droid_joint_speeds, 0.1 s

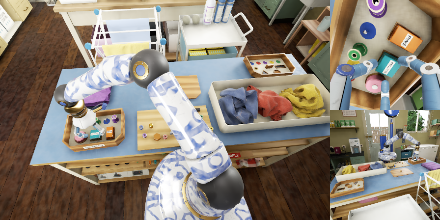R joints -26 56 46 84 -43 59 -100, 367 438 56, -3 1 -100, -100 -3 3, 51, tips 0 -25 147, 32 18 147, -34 20 147. Torso joints 527. Base. Camera 9 144 738, 54 -5 -84, -10 -100 0

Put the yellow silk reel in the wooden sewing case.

[0.01, -0.01, 0.01, 0.00, 0.01, 0.01, -0.01, 0.65, 0.000, 0.000, 0.000, -0.014, -0.004, 0.000, 0.019, -0.012, -0.005, 0.000, 0.000, 0.000, 0.00]
